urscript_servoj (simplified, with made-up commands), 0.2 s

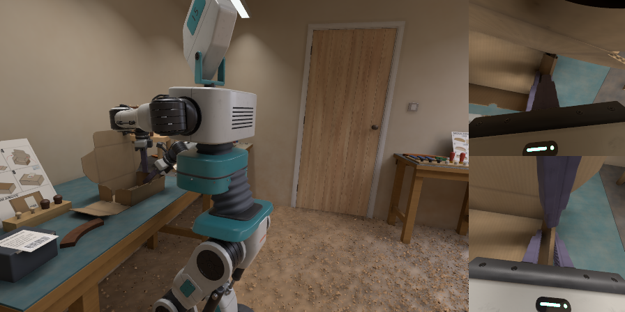R joints 54 44 -86 120 13 -71 78, 504 -128 38, 70 11 -70, 15 -99 0, 25. L joints 84 -15 -91 43 88 -82 92, 519 -126 91, 1 -10 -100, 55 -83 9, 0. Torso joints 312. Base. Camera -419 777 434, 43 -88 -20, -89 -45 5
right: servoj([0.9431, 0.7689, -1.5090, 2.1019, 0.2185, -1.2386, 1.3683])
right: rq_move(206)
left: servoj([1.4708, -0.2595, -1.5814, 0.7559, 1.5345, -1.4230, 1.5971])
left: rq_move(255)
set_torso([0.312])
set_base([0.000, 0.000, 0.0000])

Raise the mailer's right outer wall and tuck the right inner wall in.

right: servoj([0.9426, 0.7721, -1.5090, 2.1091, 0.2151, -1.2427, 1.3694])
right: rq_move(226)
left: servoj([1.4946, -0.2587, -1.6083, 0.7680, 1.5679, -1.4210, 1.6091])
set_base([0.000, 0.000, 0.0002])
